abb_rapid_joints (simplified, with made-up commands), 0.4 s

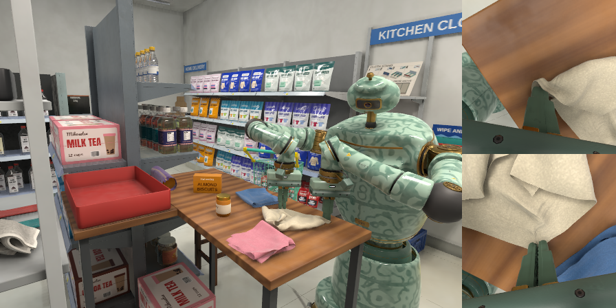R joints 125 28 -99 105 -111 102 -5, 535 -89 13, 0 0 -100, 75 -66 0, 2. L joints 103 22 -73 112 137 -135 10, 491 58 13, 2 0 -100, 79 -62 1, 0. Torso joints 106. Base. Camera 1204 544 374, -57 -80 -20, -82 58 2
T_ROB_R: MoveAbsJ [125.3,27.6,-98.7,104.9,-111.1,102.0,-4.7], v10, fine, tool0;
T_ROB_R: g_MoveTo 1.8;
T_ROB_L: MoveAbsJ [103.3,22.3,-72.8,112.4,136.5,-134.7,10.3], v10, fine, tool0;
T_ROB_L: g_MoveTo 0.0;
Set_torso [106.5];
Set_base [0.0,0.0,0.0];

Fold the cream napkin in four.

T_ROB_R: MoveAbsJ [127.0,27.2,-98.1,104.6,-110.0,103.6,-5.3], v40, fine, tool0;
T_ROB_R: g_MoveTo 0.0;
T_ROB_L: MoveAbsJ [106.3,21.6,-73.3,112.3,139.1,-133.9,11.5], v40, fine, tool0;
Set_base [0.0,0.2,0.0];
